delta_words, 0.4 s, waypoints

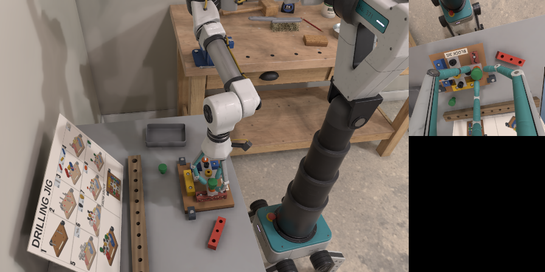R 70 839 624, 0 100 0, -53 0 -85, 37, tips 0 -25 199, 22 12 199, -22 12 199. Camera 944, 4 72 70, 100 -5 0

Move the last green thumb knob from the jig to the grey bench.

R down 1 cw 62 open 1t500500500i500500500m500500500
